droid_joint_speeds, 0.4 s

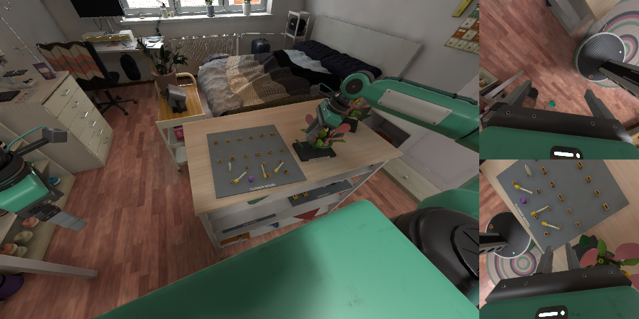R joints 97 90 -94 115 103 -75 -36, 482 -447 1042, 18 29 -94, 86 -51 1, 26. L joints 99 66 -82 133 -76 100 -168, 411 284 1104, -1 1 -100, -83 -55 0, 110. Torso joints 659. Base. Camera 136 -19 1448, 60 -24 -76, -36 -93 1

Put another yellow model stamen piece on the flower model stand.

[-0.27, 0.05, -0.08, 0.61, -1.14, 0.61, 2.40, 0.77, 0.00, 0.00, 0.00, 0.00, 0.00, 0.00, 0.00, 0.00, 0.000, 0.000, 0.000, 0.000]
